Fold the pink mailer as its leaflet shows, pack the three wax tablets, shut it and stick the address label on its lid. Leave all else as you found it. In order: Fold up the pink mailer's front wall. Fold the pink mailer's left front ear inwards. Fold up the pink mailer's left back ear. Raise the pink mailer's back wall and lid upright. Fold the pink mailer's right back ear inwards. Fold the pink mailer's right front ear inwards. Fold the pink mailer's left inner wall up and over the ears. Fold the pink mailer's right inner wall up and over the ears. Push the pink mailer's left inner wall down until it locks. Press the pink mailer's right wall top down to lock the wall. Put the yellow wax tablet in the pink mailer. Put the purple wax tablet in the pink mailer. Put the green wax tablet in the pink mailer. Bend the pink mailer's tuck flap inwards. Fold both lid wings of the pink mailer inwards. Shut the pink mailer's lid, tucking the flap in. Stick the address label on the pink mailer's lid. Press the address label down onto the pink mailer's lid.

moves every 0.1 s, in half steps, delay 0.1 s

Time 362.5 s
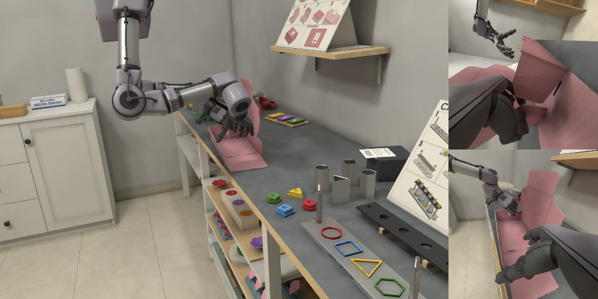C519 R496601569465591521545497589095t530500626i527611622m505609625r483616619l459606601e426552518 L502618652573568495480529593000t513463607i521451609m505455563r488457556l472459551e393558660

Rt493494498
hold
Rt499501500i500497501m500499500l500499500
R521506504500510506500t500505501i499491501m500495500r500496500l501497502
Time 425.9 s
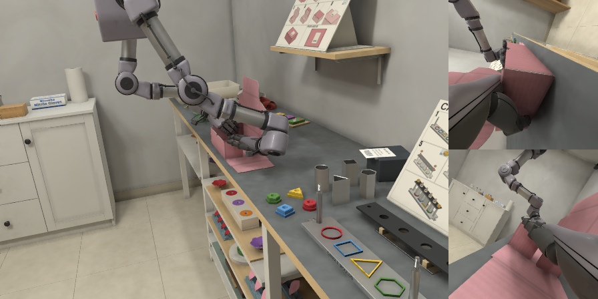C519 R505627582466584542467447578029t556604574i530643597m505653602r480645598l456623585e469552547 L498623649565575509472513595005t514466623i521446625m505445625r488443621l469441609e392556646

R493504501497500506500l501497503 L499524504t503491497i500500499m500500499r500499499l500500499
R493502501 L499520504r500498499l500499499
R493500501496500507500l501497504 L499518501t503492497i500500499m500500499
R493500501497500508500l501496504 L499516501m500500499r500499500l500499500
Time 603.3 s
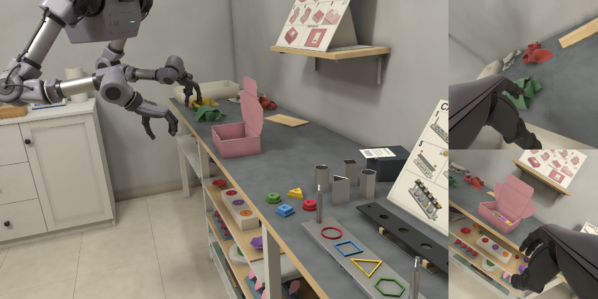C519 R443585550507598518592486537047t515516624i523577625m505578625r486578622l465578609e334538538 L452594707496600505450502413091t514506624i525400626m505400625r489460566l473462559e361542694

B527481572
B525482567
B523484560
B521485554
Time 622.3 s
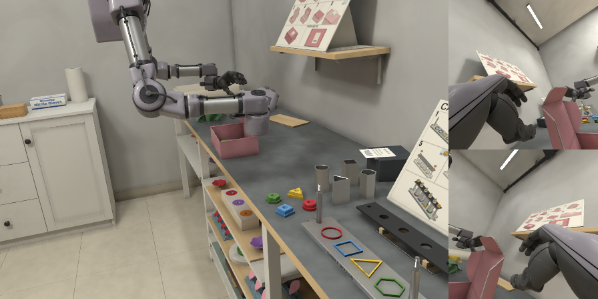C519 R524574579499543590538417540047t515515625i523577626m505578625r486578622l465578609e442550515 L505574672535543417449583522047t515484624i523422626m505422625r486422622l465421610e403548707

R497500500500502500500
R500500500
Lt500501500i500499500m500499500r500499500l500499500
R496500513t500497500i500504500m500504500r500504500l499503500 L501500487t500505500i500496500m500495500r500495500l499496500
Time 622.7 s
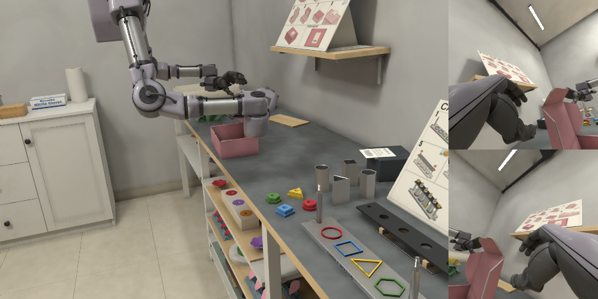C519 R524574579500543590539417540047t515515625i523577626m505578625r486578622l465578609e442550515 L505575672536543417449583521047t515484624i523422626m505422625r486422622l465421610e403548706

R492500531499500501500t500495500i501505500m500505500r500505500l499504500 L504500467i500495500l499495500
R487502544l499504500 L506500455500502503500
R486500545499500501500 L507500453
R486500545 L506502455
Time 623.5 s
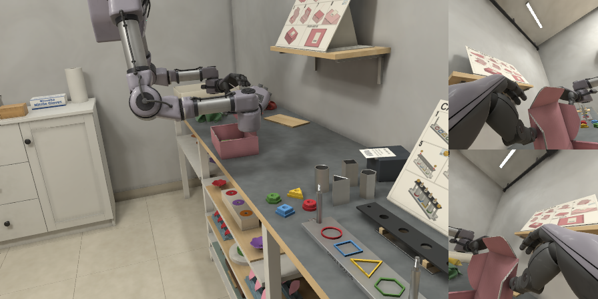C519 R519575595500544590539417540057t515510625i524582626m505583625r486583622l464583609e437555525 L507575655535543417449583522057t515489624i524417626m505418625r486417622l464416610e403554694

R487508521 L496506476500500497500t500500501
R487508516500500497500 L496508482
R487508513501500496500t501501500 L494510483500500497500
R472514506506500483500 L476514484503500483500
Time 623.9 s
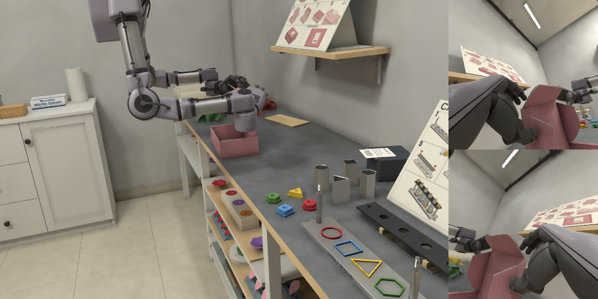C519 R517576599500544590537417541057t514510625i524582626m505583625r486583622l464583609e434556529 L507577650535543417450584522057t515490625i524417626m505418625r486417622l464416610e403556689

R449524497509500463500t501501500 L451524484506500463500
R434532490509500452500t501501500 L432530486509500452500
R431532487511500449500t501501500 L432532486510500448500t501500500
R442532490511500452500t502501499 L443532489509500452500t502501500
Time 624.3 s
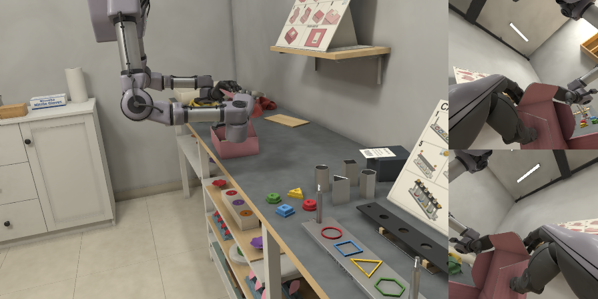C519 R506581598511537592514408536057t514511625i524584626m505583625r486583622l464583609e429557529 L497581647546537419473592527058t514490625i524416625m505418625r486417622l464416610e398556688

R455536491509500458500i500499499 L456536490506500458500t501497500i500502500m500501500r500503500l501503500
R465538496509500463500 L465538493506500463500t501492499i500505500m500502500r500505500l501506500
R469538494507500465500 L469538494507500465500
R469538494506498466500i500497500 L470538493507502465500m500502500r500504500l501504500
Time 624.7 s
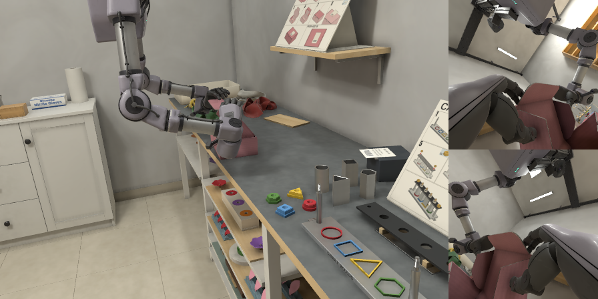C519 R498588597522526594485405529057t515511624i524585625m505583625r486583622l464583609e427557530 L488588646556526421502595533055t514487624i524416625m505419625r486421622l465421610e397556686

R469540494506498466500t501500501 L469540492507502465500t501497500r500503500l501503500
R477526494497502475500t501500501 L476526496513498476500t501500500i500504500
R489506494484506487500i500497500 L487508501520494494500t501501500i500502500l500501500
R496498496482506496500 L494498503517494503500t501501500
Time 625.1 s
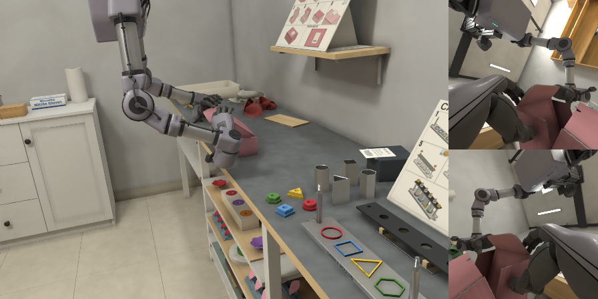C519 R492594595527521594466411529058t515510624i524583625m505583625r486583622l464583609e429557532 L483594645562520424520589540052t514486624i524418626m505420625r487424622l466424610e399557684

Lt501501500
L500500500503500500500m500499500
R500500500 Lt501499500i500502500m500501500r500502500l500501500
Rt500502500 L500500500
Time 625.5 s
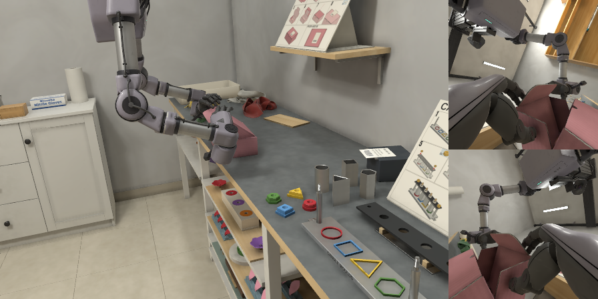C519 R492594595530526592466413536058t516509624i524583625m505583625r486583622l464583609e425557529 L482594645563526427518587546054t514488624i524418626m505420625r487424622l466424610e394556685

R500498500i500499501m500501500r500501500l500501500
R492484480504506510500t500499500i500502501m500504500r500504500l499503500
R480464452507514521500t500498500
R466450449511524537500i500503500l499503500
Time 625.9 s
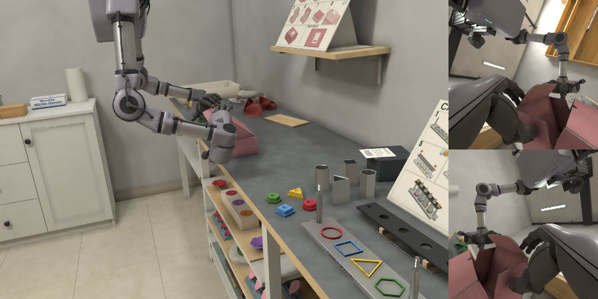C519 R491591592531526591471411535060t515510624i524584626m505585625r486585622l464585609e423556527 L482594646563526427518587546053t515487624i524418626m505421625r487426622l466425610e394556685

R460440472514532551500l500501500 L500502497
R456440501517536557500t500499500
R455442520518538555500
R462460552514528540500
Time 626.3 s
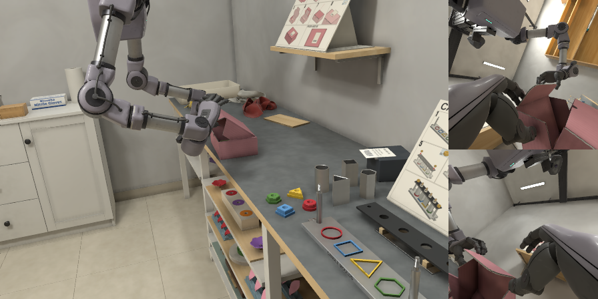C519 R483579588542532585517405527064t515508624i524586626m505587625r486586622l464587609e398545514 L482594645563526426518587546053t515487624i524418626m505421625r487426622l466425610e394556685

R469482590
R479498615503504503500
R482502620
R487510586
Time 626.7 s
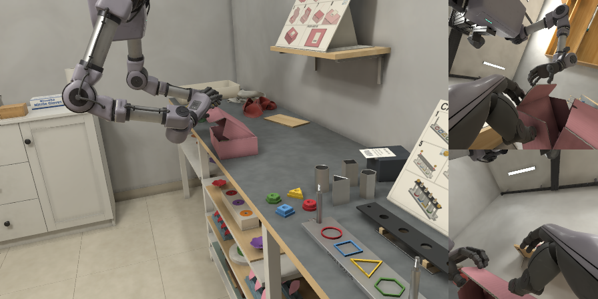C519 R478577606545533583526406523064t515507624i524586626m505587625r486586622l464587609e387547530 L482594645563526427518587546053t515487624i524418626m505421625r487426622l466425610e394556685

R497518540
R501524504 Li500502499m500498500r500496500l499497500
R500522497 L501500499t500502500i500500499m500496500r499491500l499493500
R500516500 L500494528503500508500i500499500
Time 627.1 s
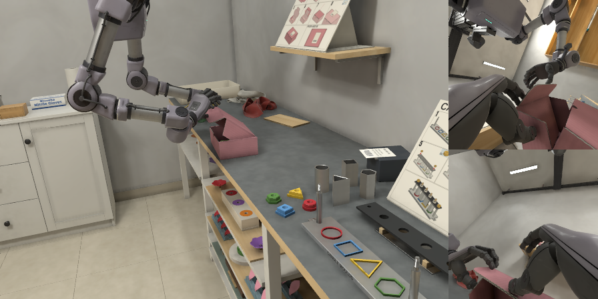C519 R476580614545533583526406523063t515508624i524586626m505587625r486586622l464587609e384548546 L482594645563526427518587546053t515487624i524418625m505420625r487424622l466423610e394556685

L500484565508500520500l499495500
Rt499497500 L514482574517502534500
L538486555524504550500
L555490535527504558500
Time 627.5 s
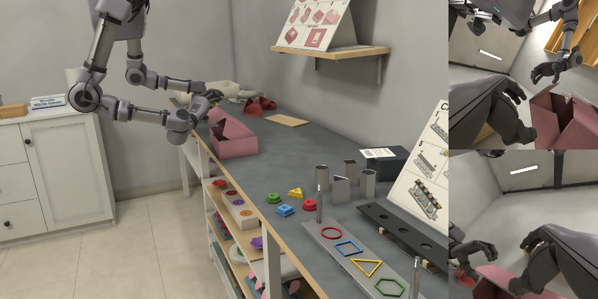C519 R476582614545533583526406523062t515509624i524586626m505587625r486586622l464587609e385549545 L484592657555543429502585553057t515489624i524417625m505417625r486417622l464417610e392552694

Rt499497500 L561492533528502559500
L558494535528502559500
Rt499497500 L558494533528502562500
Rt499496500 L564500521528504559500
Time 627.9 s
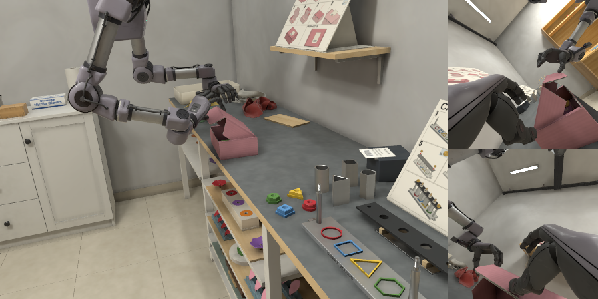C519 R476582614545533583526406523063t515508625i524586626m505587625r486586622l464587609e385549546 L495592665527575440470566569057t515489624i524417625m505417625r486417622l464417610e399551699

L571510506528508554500
L572524476523516540500
L572536442517524523500
L565544421510528510500
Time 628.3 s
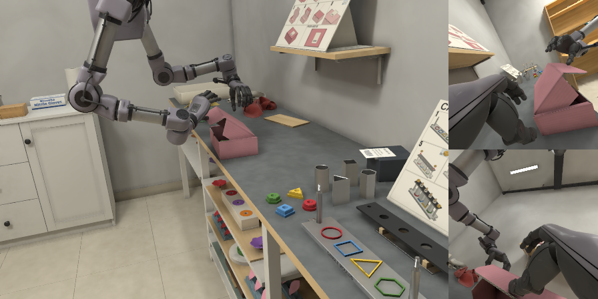C519 R477582614545533583526406523065t515506625i524586626m505587625r486586622l464587609e385549546 L508596664494588453458541581057t515489624i524417625m505417625r486417622l464417610e423555689

Rt500498499 L564546414508528506500
L551546412507522504500
L534548407506514503500
L517552404
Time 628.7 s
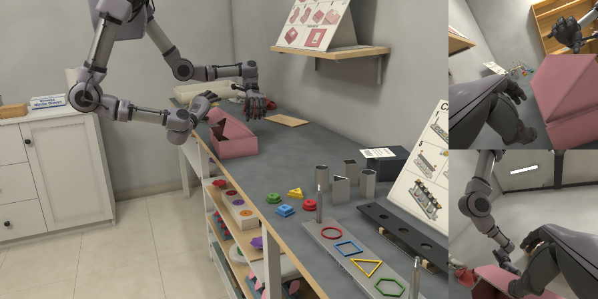C519 R477582614545533583526406523065t515506624i524586626m505587625r486586622l464587609e385549546 L520605646482589459472535589057t515489624i524417625m505417625r486417622l464417610e449549671

L511552404
Rt500499500 L506536432501500499500
L503516472
hold
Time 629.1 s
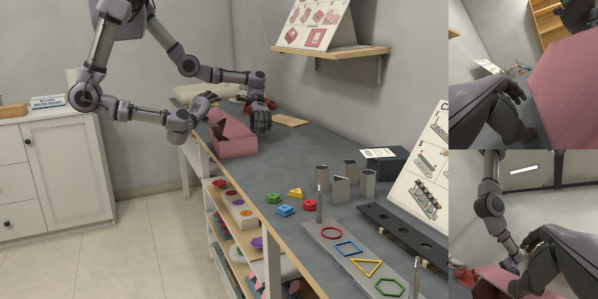C519 R477582614545533583526406523065t515506624i524586626m505587625r486586622l464587609e385549546 L522614629481590461474534590057t515489624i524417625m505417625r486417622l464417610e457545660

Rt499500501 L500500503
hold
hold
L492500497
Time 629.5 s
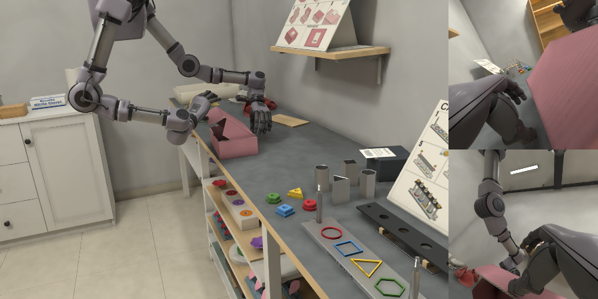C519 R476582614545533583526406523064t515507625i524586626m505587625r486586622l464587609e385549545 L522614629481590461474534590057t515489624i524417625m505417625r486417622l464417610e457545660

L484498493
L482500493
L487500496
R501506501 L494500500
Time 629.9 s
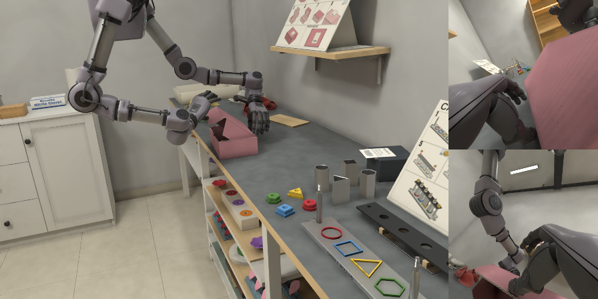C519 R476582614545533583526406523064t515507625i524586626m505587625r486586622l464587609e385549545 L519614628481590461474534590057t515489624i524417625m505417625r486417622l464417610e454547658

R503512500t499499499
R503516500
R501516499
R501516499t499496500
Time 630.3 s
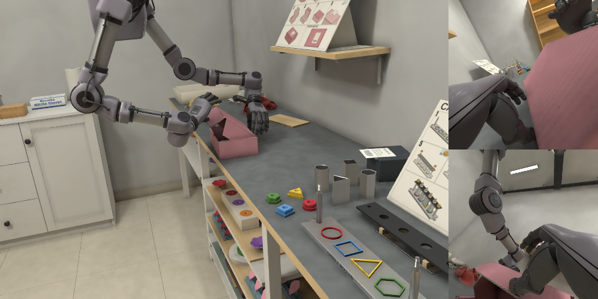C519 R477584614545533583526406523061t515510624i524586626m505587625r486586622l464587609e387550545 L519614628481590461474534590057t515489624i524417625m505417625r486417622l464417610e453548658

R503516500
R504516501t499494500
R504518501
R507516501
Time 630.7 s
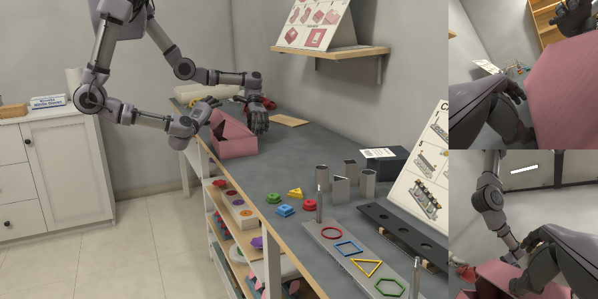C519 R477587614545533583526406523063t515508624i524586626m505587625r486586622l464587609e389551545 L519614628481590461474534590057t515489624i524417625m505417625r486417622l464417610e453548658

R507514501t499495500
R508512500 Li500501500
R507512501
R510510501
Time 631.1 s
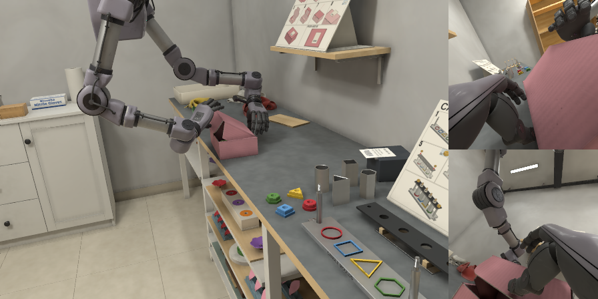C519 R479590614545533583526406523064t516507625i524586626m505587625r486586622l464587609e391552546 L519614628481590461474534590057t515489624i524417625m505417625r486417622l464417610e453548658

R511510503
R511508503
R510508501
R510508501t497497499
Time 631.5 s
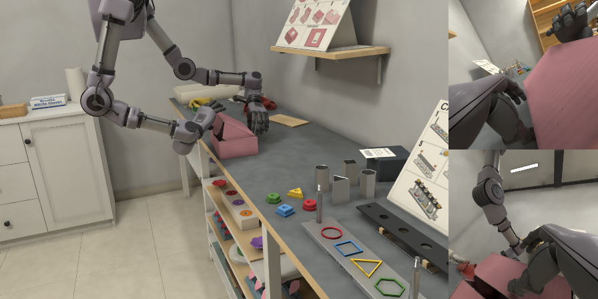C519 R481592614545533583526406523065t516506625i524586626m505587625r486586622l464587609e394553546 L519614628481590461474534590057t515489624i524417625m505417625r486417622l464417610e453548658

R511506503
R511504503
R511504503
R511504503t496499500
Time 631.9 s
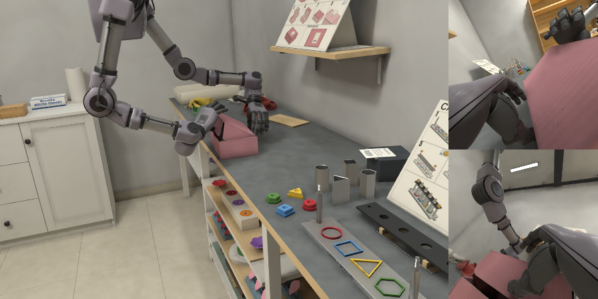C519 R483593615544533583526406523066t516506624i524586626m505587625r486586622l464587609e396554547 L519614628481590461473534590057t515489624i524417625m505417625r486417622l464417610e453548658

R511504503
R511502503
R511502503
hold
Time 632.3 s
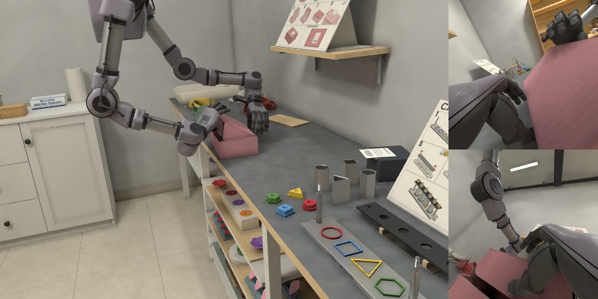C519 R484594615544533583526406523065t515506624i524586626m505587625r486586622l464587609e397555547 L519614628481590461473534590057t515489624i524417625m505417625r486417622l464417610e453548658

R506500500t497499500
hold
Rt497500500
hold
